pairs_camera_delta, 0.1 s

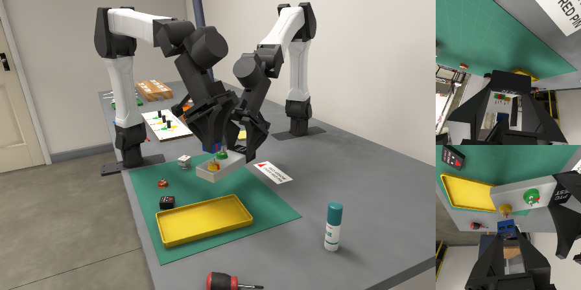R -11 -1 684, 43 90 1, 67 -32 67, 28. L 57 20 789, -40 90 -15, 73 22 -64, 59. Camera 421, -6 -92 -39

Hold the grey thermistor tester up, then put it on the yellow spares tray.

R: position x=+1 y=+11 z=+4 rotation rx=+1.0 ry=+0.4 rz=+0.3 grip=-10 | L: grip=-10
